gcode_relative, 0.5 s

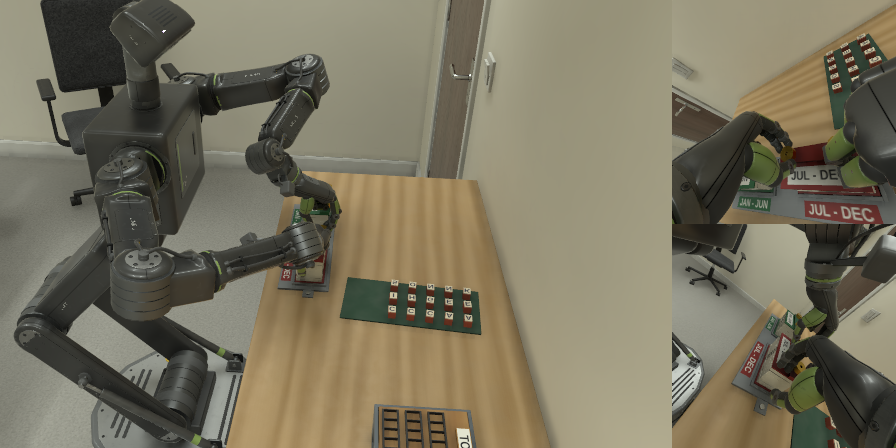R 372 -169 76, 1 28 -96, 2 96 28, 33, tips 15 23 124, 23 71 125, 6 71 125, -10 40 66, -22 39 59. L 400 -53 90, 7 3 -100, -93 -36 -8, 16, tips 16 -31 123, 24 -63 125, 5 -62 124, -10 -40 60, -21 -39 54. Base. Camera 469 -1238 880, -2 84 -55, 100 5 3

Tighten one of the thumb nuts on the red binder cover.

T1 G91 G1 X0.0 Y0.0 Z0.0 A0.0 B0.0 C0.0 S33.2
T2 G91 G1 X0.1 Y1.3 Z0.3 A0.2 B0.0 C-34.8 S0.2
T2 M100 (thumb) -1.3 -8.2 -4.5
T2 M100 (index) -0.7 3.8 -1.9
T2 M100 (middle) -0.2 3.0 -2.0
T2 M100 (ring) -0.8 -1.0 -1.9
T2 M100 (little) -0.6 -1.1 -2.0
